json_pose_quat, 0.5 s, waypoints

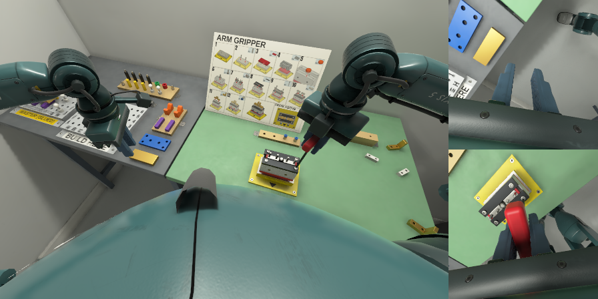R 334 -246 211, 0 0 -100, -81 -58 0, 17. L 399 211 182, 0 0 -100, -100 -1 0, 24. Base. Head -6 55. Camera 101 -8 560, 57 -6 -82, -11 -99 0
{"right": {"position": [0.334, -0.246, 0.211], "rotation": [0.001, 0.889, -0.457, 0.002], "gripper": 0.017}, "left": {"position": [0.399, 0.211, 0.182], "rotation": [0.001, -0.709, 0.705, 0.001], "gripper": 0.024}, "base": [0.000, 0.000, 0.000], "head": [-0.108, 0.958]}

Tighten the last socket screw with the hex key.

{"right": {"position": [0.335, -0.247, 0.211], "rotation": [0.000, 0.993, 0.119, 0.002], "gripper": 0.000}, "left": {"position": [0.398, 0.210, 0.181], "rotation": [0.000, -0.711, 0.703, 0.001]}, "head": [-0.108, 0.957]}
